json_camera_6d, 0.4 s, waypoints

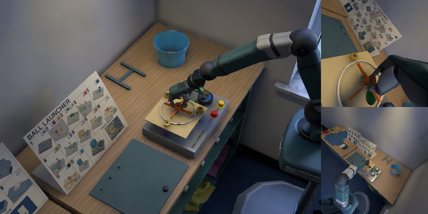R 74 -10 1715, 1 63 77, -99 -12 11, 12, tips 15 28 124, 15 65 125, 6 45 62. Base. Camera 2249, 0 -68 -74
{"arm": {"position": [0.074, -0.010, 1.715], "rotation": [-0.163, 0.765, -0.624, -0.987, -0.119, 0.111], "gripper": 0.012, "thumb": [0.015, 0.028, 0.124], "index": [0.015, 0.065, 0.125], "middle": [0.006, 0.045, 0.062]}, "base": [0.000, 0.000, 0.000]}

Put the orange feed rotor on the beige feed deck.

{"arm": {"position": [0.075, -0.009, 1.716], "rotation": [-0.164, 0.765, -0.622, -0.986, -0.120, 0.112], "gripper": 0.014, "thumb": [0.015, 0.025, 0.124], "index": [0.015, 0.067, 0.125], "middle": [0.006, 0.045, 0.062]}, "base": [0.000, 0.000, 0.000]}
